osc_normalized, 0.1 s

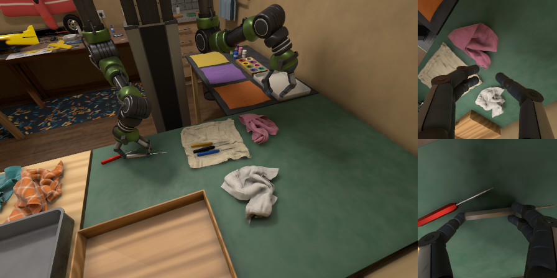R 392 -204 20, 0 0 -100, 16 99 0, 77, tips 0 -47 145, 12 50 147, -12 44 146. L 466 364 222, 0 0 -100, 77 64 0, 28, tips 0 23 145, 12 -22 146, -12 -22 147. Base. Camera 985 -63 600, -69 21 -70, 32 95 -4

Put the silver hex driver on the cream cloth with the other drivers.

[0.001, 0.000, 0.026, 0.000, 0.000, 0.000, 0.02, 0.000, 0.014, 0.001, 0.000, -0.019, 0.003, 0.000, -0.021, 0.000, 0.000, 0.000, 0.000, 0.000, 0.000, 0.000, 0.55, 0.000, 0.000, 0.000, 0.000, 0.000, 0.000, 0.000, 0.000, 0.000, 0.000, 0.000, 0.000]
